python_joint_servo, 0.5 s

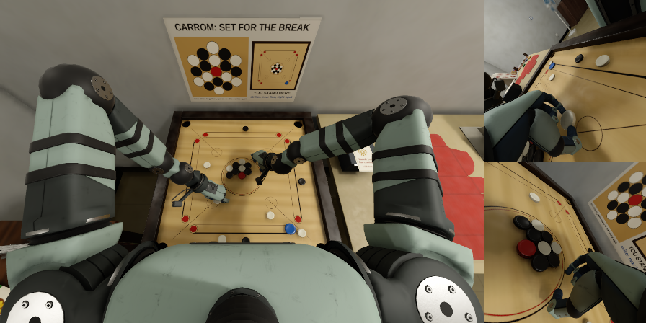R joints 98 23 39 112 15 37 -50, 450 -67 12, 1 0 -100, 86 51 1, 19, tips 14 17 90, 14 62 91, 6 36 58, -8 34 52. L joints 111 12 7 123 -23 -2 -113, 299 94 24, 0 0 -100, 23 97 0, 15, tips 14 -20 91, 15 -58 91, 6 -37 55, -8 -35 49. Torso joints 728. Base. Head 0 62. Camera 119 1 682, 47 0 -88, 0 -100 0
right.servo_j([1.708, 0.403, 0.688, 1.957, 0.254, 0.638, -0.881])
right.gripper.move(0.019)
right.move_thumb(0.014, 0.017, 0.090)
right.move_index(0.014, 0.062, 0.091)
right.move_middle(0.006, 0.036, 0.058)
right.move_ring(-0.008, 0.034, 0.052)
left.servo_j([1.939, 0.212, 0.125, 2.150, -0.405, -0.032, -1.967])
left.gripper.move(0.015)
left.move_thumb(0.014, -0.020, 0.091)
left.move_index(0.015, -0.058, 0.091)
left.move_middle(0.006, -0.037, 0.055)
left.move_ring(-0.008, -0.035, 0.049)
torso.move(0.728)
base.move(0.000, 0.000, 0.000)
head.move(-0.001, 1.082)

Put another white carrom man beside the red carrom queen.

right.servo_j([1.818, 0.656, 0.532, 1.886, 0.061, 0.305, -1.255])
right.gripper.move(0.020)
right.move_index(0.014, 0.063, 0.091)
right.move_middle(0.006, 0.036, 0.062)
right.move_ring(-0.008, 0.034, 0.055)
left.servo_j([1.918, 0.160, 0.233, 2.009, -0.368, -0.018, -1.730])
left.gripper.move(0.000)
left.move_thumb(0.014, -0.023, 0.089)
left.move_index(0.015, -0.054, 0.090)
left.move_middle(0.006, -0.037, 0.056)
left.move_ring(-0.008, -0.034, 0.049)
